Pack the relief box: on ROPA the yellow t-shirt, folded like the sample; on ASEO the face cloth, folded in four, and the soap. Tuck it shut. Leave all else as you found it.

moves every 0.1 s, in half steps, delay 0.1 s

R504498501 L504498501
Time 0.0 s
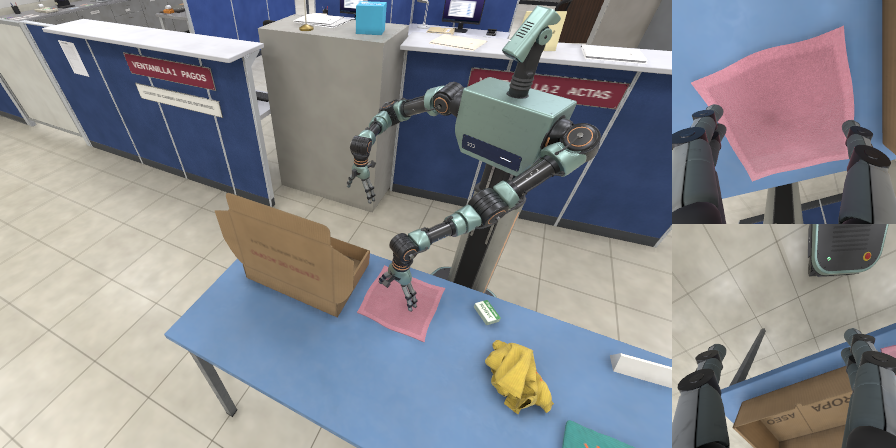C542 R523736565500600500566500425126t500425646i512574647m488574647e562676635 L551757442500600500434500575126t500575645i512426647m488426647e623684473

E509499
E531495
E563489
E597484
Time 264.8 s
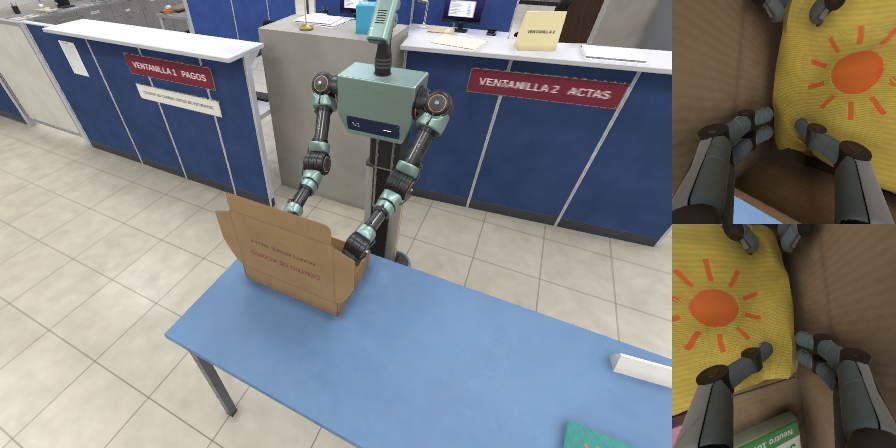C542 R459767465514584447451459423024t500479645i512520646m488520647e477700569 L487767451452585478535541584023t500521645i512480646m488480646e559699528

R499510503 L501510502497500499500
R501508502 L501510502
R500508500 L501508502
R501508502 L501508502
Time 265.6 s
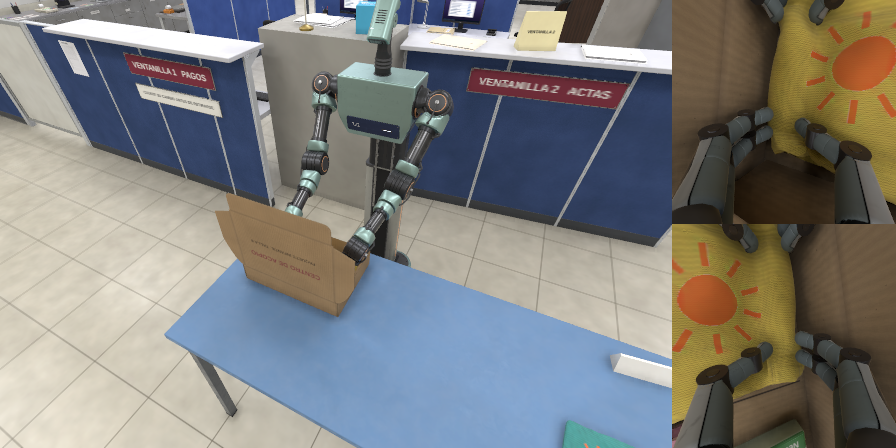C542 R458772465514583447451459423024t500479645i512520646m488520647e476698568 L487772450453585477535542584023t500521645i512480646m488480646e559698526

R501508502 L503510501
R501510502 L503510501t500502501
R501496502 L501496502
Rt500498501
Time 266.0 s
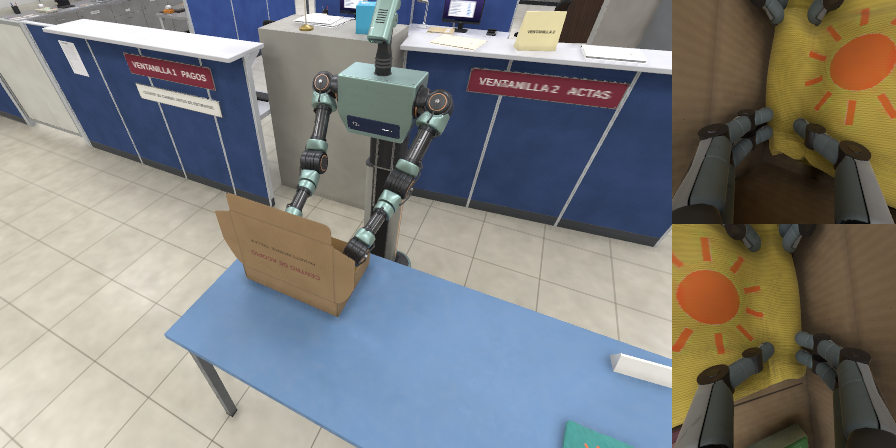C542 R459774465515583447452459422022t500481645i512520646m488520647e474696566 L487773451452585477535542584021t500519644i512480646m488480646e558697525

Rt500497501 Lt500503501
Lt500503501
Rt500498501
Lt500503501
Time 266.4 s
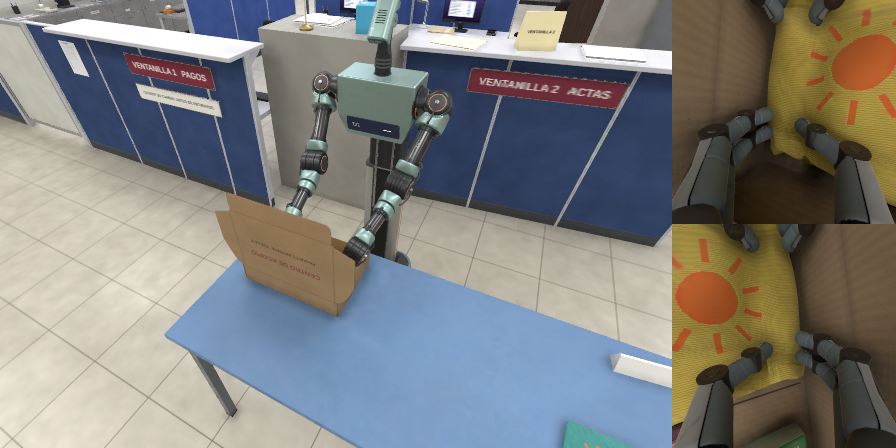C542 R458773465515583447452459422024t500479645i512520646m488520647e475697566 L487773450453585477535542584023t500520645i512480646m488480646e558697525

hold
R502498504 L502498504
R503490505 L504490504
R504478507 L505480506503500501500t500503501
R504468507 L505472509t500503501
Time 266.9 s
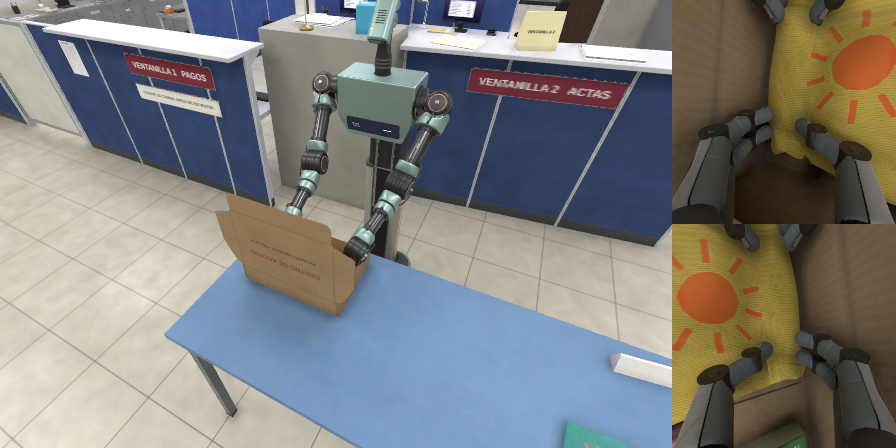C542 R458773465515584447452460422024t500479646i512520646m488520647e475697567 L487772450453585477535542584024t500521645i512480646m488480646e559698526

R505466509500502500500 L504468507503500501500t500501500
R505468509t500501500 L504468507t500499500
R505468509501500497500 L505466506503502501500t500498499
R495456516500498496500t500501499 L510458511504502504500
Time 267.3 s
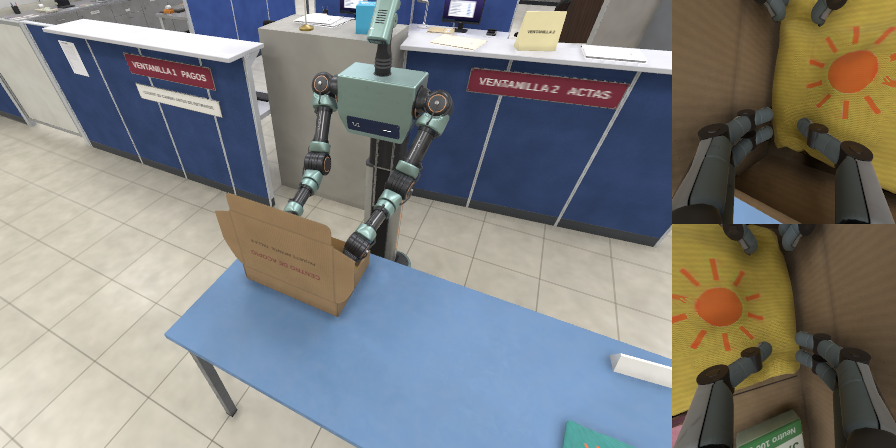C542 R459767466515584447451460423025t500478646i512520646m488520647e478701571 L488767452452585479535540585026t500523646i512480646m488480646e559700529

R482442527500498496500 L517442512506502508500
R475434535499498494500 L522434513506502508500
R474432538498498492500 L525430510506504508500
R474434538498498492500 L529434508506504508500
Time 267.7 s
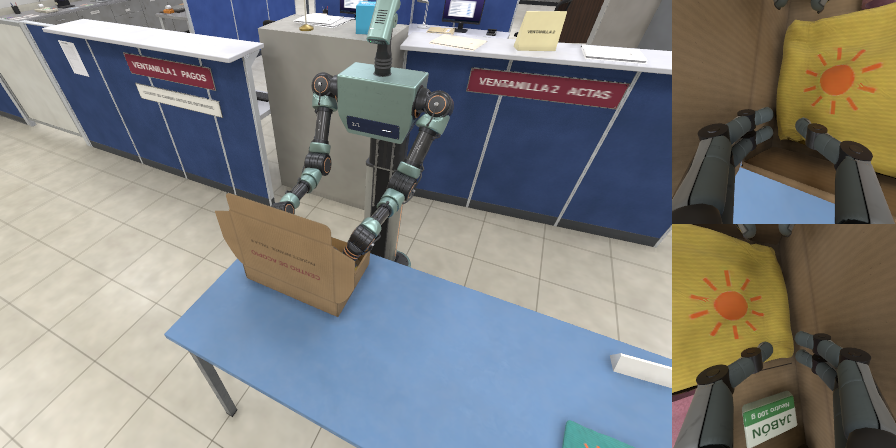C542 R456756471518583447451461422024t500479645i512520646m488520647e477704575 L490756454448584483534538586024t500521645i512480646m488480646e563703532

R475436535498498492500 L530436505506502508500
R474432533498498492500 L535434502505502506500
R474434533499498494500 L537434502504502507500
R474434533497498495500 L540434500504502507500
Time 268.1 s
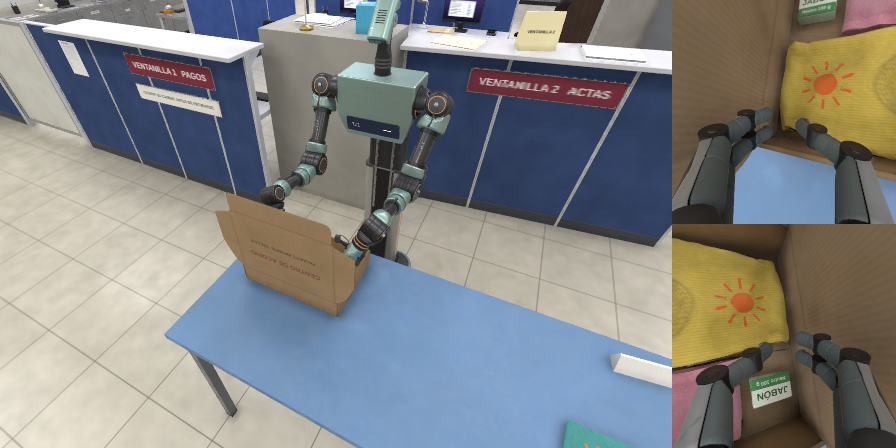C542 R451742478524581446449463422024t500479645i512520646m488520647e472706581 L497742455444582487534537587024t500521645i512480646m488480646e568705532

R477436534496498493500 L545436500504502507500
R478438531496498493500 L549436495503502505500
R477440530497498495500 L550440493503502505500
R477442530497498495500 L549442491503502505500
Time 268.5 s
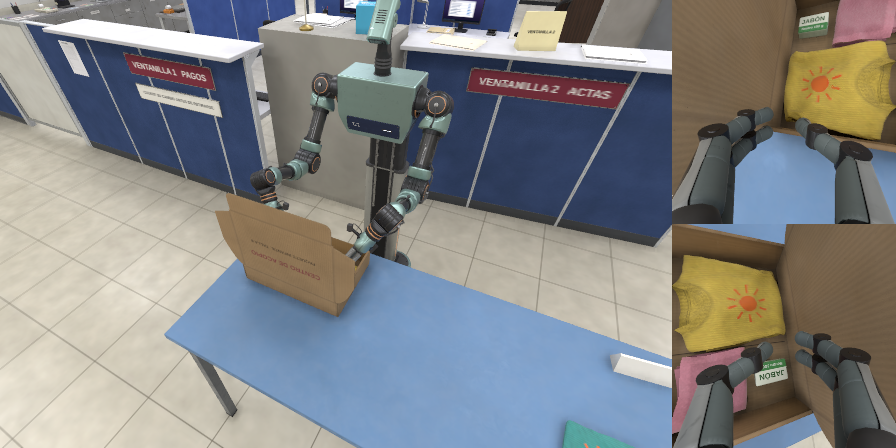C542 R445728485528579445449464422024t500479645i512520646m488520647e464706585 L506728454440579490533536587024t500521645i512480646m488480646e576706528

R479444529497498495500 L551444490503500505500
R478442527497500495500 L554442488504500507500
R481446525497500495500 L554446488503502505500
R488464517 L538464492502502504500
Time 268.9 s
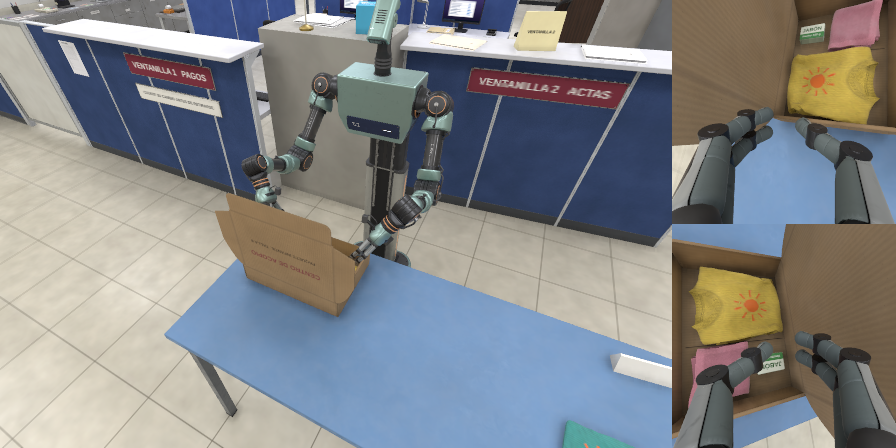C542 R440716491531577444448464422024t500479645i512520646m488520647e455704589 L517716452436577492532536588024t500521645i512480646m488480646e587704522

R497486508499498498500
R499498503 L503498501
hold
hold
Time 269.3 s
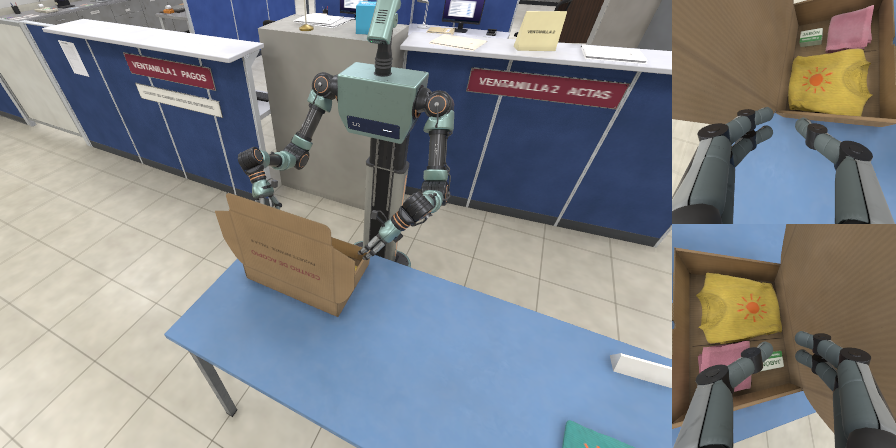C542 R439712493533576443448464422024t500479645i512520646m488520647e452703590 L522712451435576493532536588024t500521645i512480646m488480646e592703518

hold
L502498504 B501497500
B503487500
B506471499
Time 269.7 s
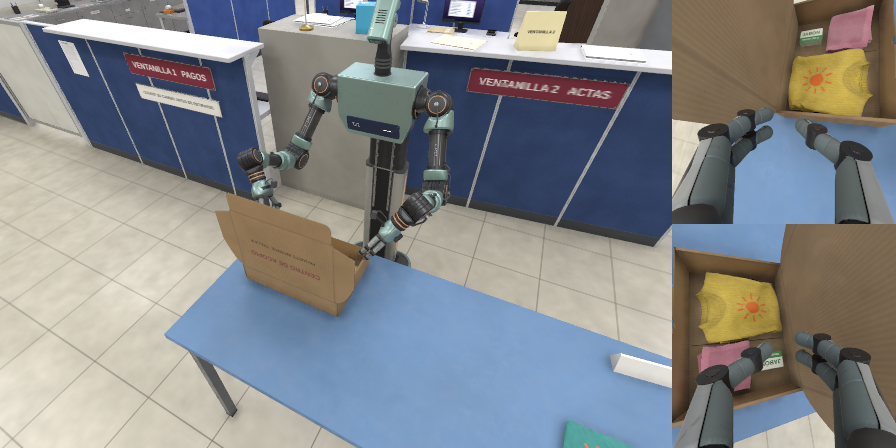C542 R438712493533576443448464422024t500479645i512520646m488520647e451703590 L521711451435576493532536588024t500521645i512480646m488480646e591703519

B509459499
B510457499
B509465499
R507496501 B505479499
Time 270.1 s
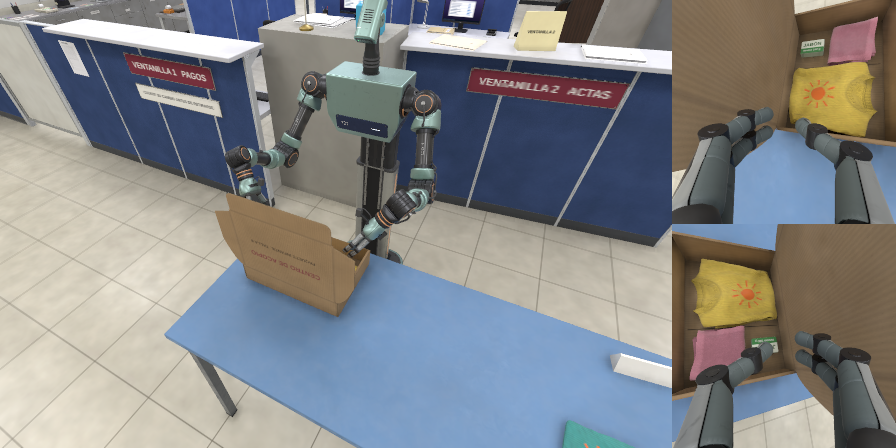C542 R423712497533576443448464423024t500479645i512520646m488520647e437703594 L506711455435576493533536588024t500521645i512480646m488480646e576703522

hold
hold
hold
hold
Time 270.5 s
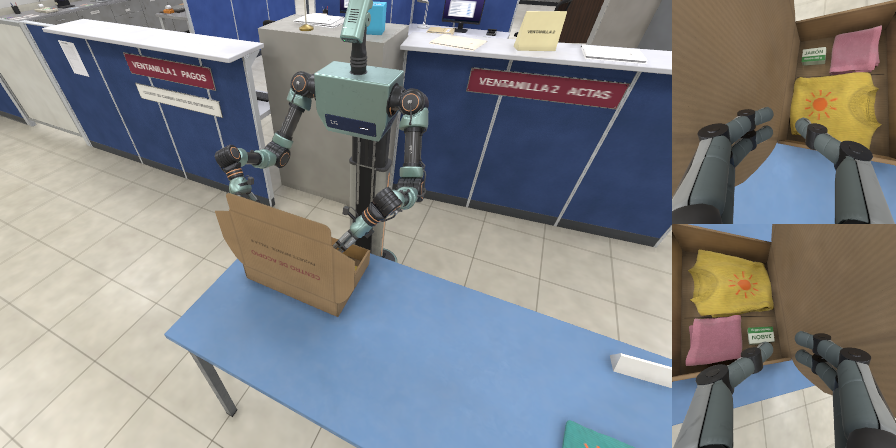C542 R418712498533575443448464423024t500479645i512520646m488520647e432703595 L501711456435576493533536588024t500521645i512480646m488480646e572703523

hold
hold
hold
hold
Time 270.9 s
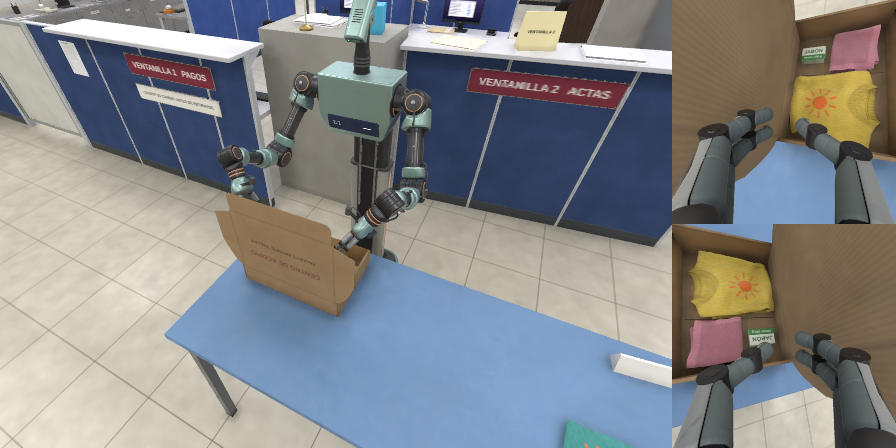C542 R418712499533575443448464423024t500479645i512520646m488520647e432703595 L501712456435576493533536588024t500521645i512480646m488480646e571703523

hold
hold
R485480510501502497500t500494500i500506500m500505500 L517480494503498501500t500505500i500494500m500494500
R468464516t500487500i500513500m500513500 L530464485t500513500i500487500m500487500
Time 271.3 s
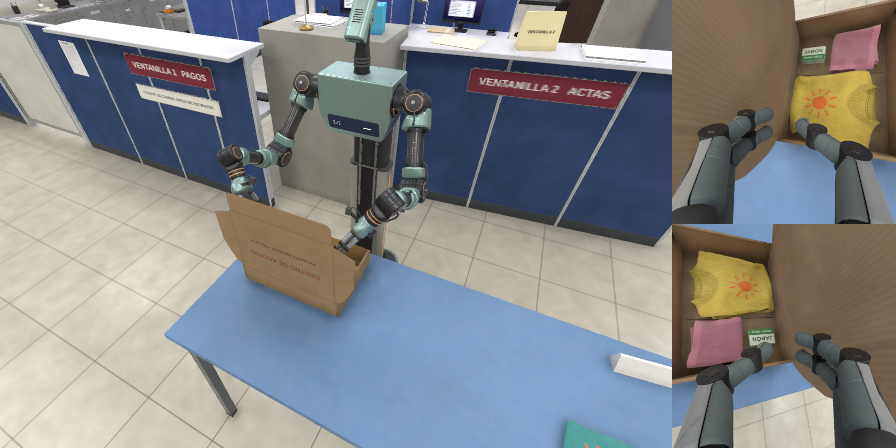C542 R419712498533576443448464423024t500479645i512520646m488520647e432703595 L501711456435576493533536588024t500521645i512480646m488480646e571703523

R463456516501502497500 L536456479503496501500
R463454515500504496500 L540456477505496502500t500508500
R463456512502504495500 L539458475505496502500
R461456511502504495500 L537456472504496503500
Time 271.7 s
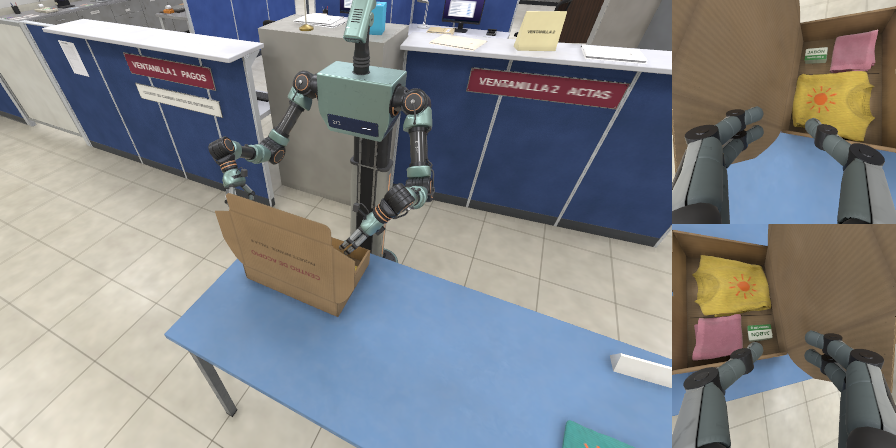C542 R411704501533575443445466423048t500467645i512532646m488532647e424698596 L508704451435575494530533589048t500533645i512469646m488468647e578698517

R459458508502504495500 L535458471504496503500
R455460505502504495500 L533458467505496502500
R455462500502504495500 L529462465507494501500
R453462495502506495500 L526464459507494501500
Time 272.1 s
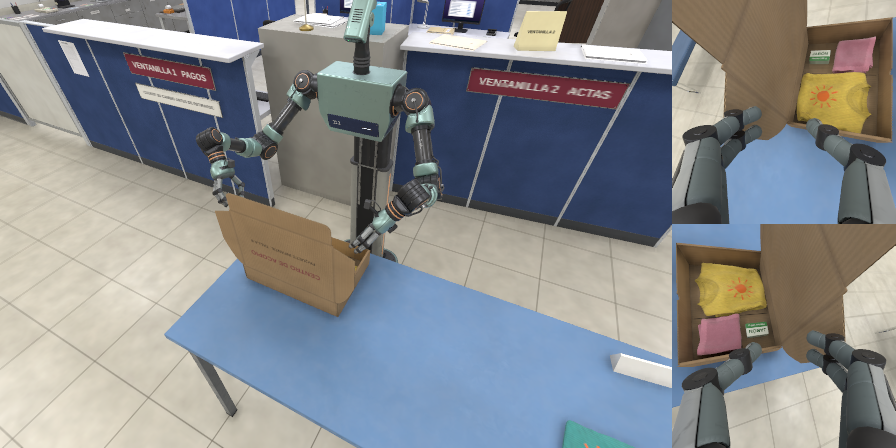C542 R402695503535575443442470425050t500466645i512533646m488533647e416692595 L515695445434575495527530591049t500534645i512467646m488467646e583691511

R453470483 L517470453
R457478473502502499500 L505478448501498502500
R458484463 L494484445
R464488460 L489490447
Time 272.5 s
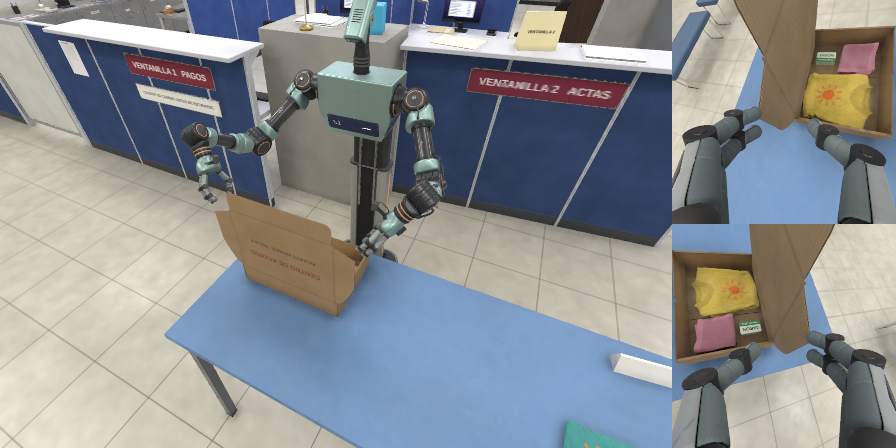C542 R392689499536574443439473426050t500466645i512533646m488533647e412683589 L519689435433574496524527593049t500534645i512467646m488467646e580683504

R480494474 L491494469
hold
hold
hold
